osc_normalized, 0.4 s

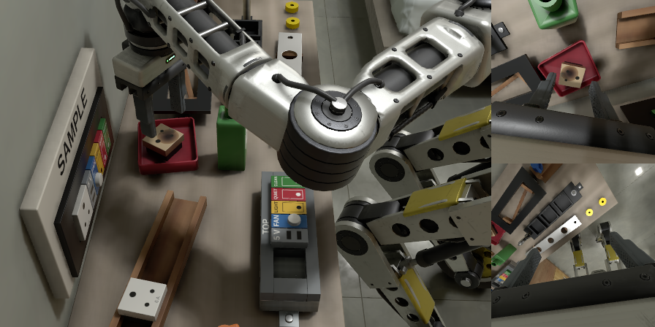R 396 77 264, 0 0 -100, 0 -100 0, 110. L 405 419 74, 0 0 -100, 10 99 0, 53. Base. Camera -1 932 627, 33 -62 -71, -88 -48 1

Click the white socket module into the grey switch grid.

[0.000, 0.000, 0.000, 0.000, 0.000, 0.000, -1.00, -0.302, 0.296, 0.148, 0.000, -0.007, -0.631, 0.03, 0.000, 0.000, 0.000]
